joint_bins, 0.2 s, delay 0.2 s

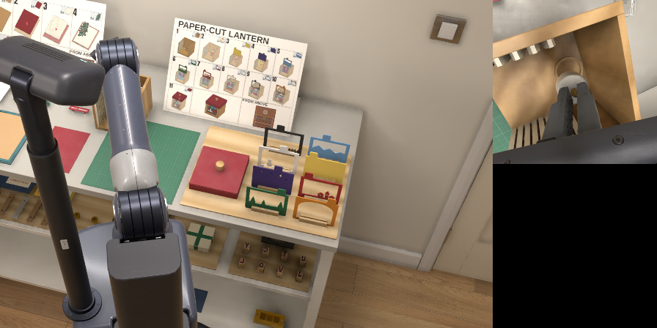R joints -4 64 56 -11 43 124, 713 12 99, 29 -11 -95, 87 -39 31, 8. Torso joints 590. Base. Camera -895 -8 1583, 64 -15 -75, -17 -98 5

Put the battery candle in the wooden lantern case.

128 129 126 128 128 128 17 128 128 128 128
